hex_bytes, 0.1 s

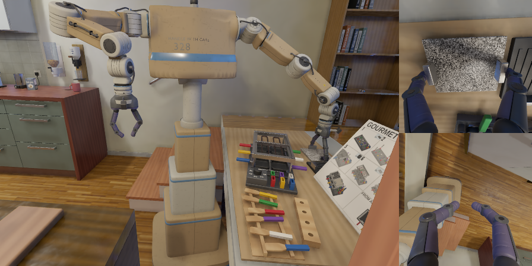R -261 286 736, 0 100 0, -97 0 -26, 23, tips 0 -20 146, 0 20 146. L 648 478 1027, 0 100 0, -7 0 -100, 126, tips 0 81 141, 0 -81 142. Base. Camera 515, 1 35 94, 100 -3 0

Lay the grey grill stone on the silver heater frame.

8027FC7FF800800800D128008008008008008007FB7FA7D18008008000008007DB80C800829802800800800
